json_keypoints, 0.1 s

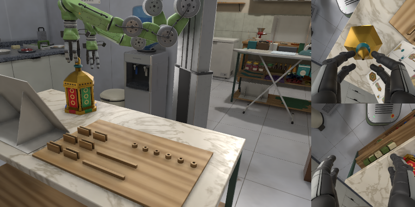R 452 -285 1000, 0 0 -100, 0 100 0, 126, tips 18 -74 147, 18 74 147, -18 74 147, -18 -74 147. L 595 -4 1090, 0 0 -100, 32 95 0, 37, tips 19 27 147, 18 -26 147, -18 -26 146, -18 26 146. Base. Camera 729 1246 1315, -40 -84 -35, -91 42 3
{"right": {"points": [451.9, -285.4, 1119.9, 451.7, -358.4, 999.9, 451.6, -212.3, 999.9], "thumb": [18.4, -73.8, 146.7], "index": [18.4, 73.7, 146.7], "middle": [-18.4, 73.7, 146.7], "ring": [-18.4, -73.7, 146.7]}, "left": {"points": [595.0, -4.4, 1210.3, 604.0, 22.9, 1090.4, 585.8, -31.1, 1090.3], "thumb": [18.9, 26.6, 146.6], "index": [18.4, -26.4, 146.8], "middle": [-18.4, -26.2, 146.3], "ring": [-18.4, 26.2, 146.1]}, "base": [0.0, 0.0, 0.000]}

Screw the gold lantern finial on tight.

{"right": {"points": [451.7, -285.1, 1119.7, 451.4, -358.2, 999.7, 451.4, -212.1, 999.7], "index": [18.4, 73.6, 146.7]}, "left": {"points": [595.0, 4.4, 1210.2, 589.9, 33.1, 1090.3, 600.4, -23.2, 1090.1], "thumb": [18.9, 26.9, 146.6], "index": [18.4, -26.7, 146.8], "middle": [-18.4, -25.7, 146.5], "ring": [-18.4, 25.7, 146.3]}}
